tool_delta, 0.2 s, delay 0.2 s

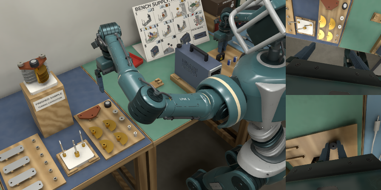R 395 984 1451, 0 100 0, 82 0 57, 23. L -130 728 884, 0 100 0, 82 0 57, 110. Base. Camera 1001, -3 67 74, 100 4 0

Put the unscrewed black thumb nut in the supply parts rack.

R500500504500500500491
